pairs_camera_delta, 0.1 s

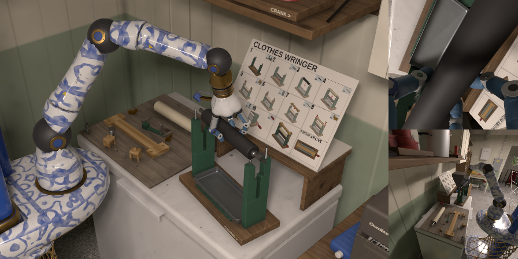R 111 6 1485, 19 74 65, 82 -48 31, 45, tips 0 -36 147, 21 18 145, -21 17 145. Base. Camera 1121, -1 -83 -56

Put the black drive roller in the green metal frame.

position x=+0 y=+4 z=+3 rotation rx=-0.1 ry=+0.0 rz=+0.0 grip=-15 thumb thumb_x=+0 thumb_y=+19 thumb_z=-6 index index_x=-9 index_y=-12 index_z=-5 middle middle_x=+10 middle_y=-11 middle_z=-5
